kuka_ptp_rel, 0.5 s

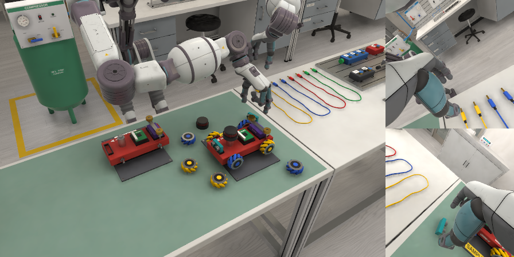R joints 93 8 -85 102 31 -87 76, 641 248 82, 1 1 -100, 97 24 1, 56, tips 21 6 153, 22 110 155, 8 54 93. L joints 109 77 -95 118 -72 108 43, 442 433 132, 0 0 -100, 100 0 0, 70, tips 21 -12 153, 34 -103 155, 9 -103 155. Torso joints 452. Base. Camera 1369 -455 780, -67 38 -64, 50 86 -1

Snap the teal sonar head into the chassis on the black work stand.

R: PTP_REL {A1 -2.61, A2 -0.08, A3 -2.68, A4 -2.13, A5 -3.71, A6 2.70, A7 1.31}
R: GRIP(44.2)
R: SET_thumb({thumb_x 0.1, thumb_y 6.6, thumb_z 0.0})
R: SET_index({index_x 0.0, index_y -6.0, index_z 0.0})
L: PTP_REL {A1 0.03, A2 0.08, A3 0.06, A4 0.15, A5 0.05, A6 0.02, A7 0.09}
L: GRIP(70.0)
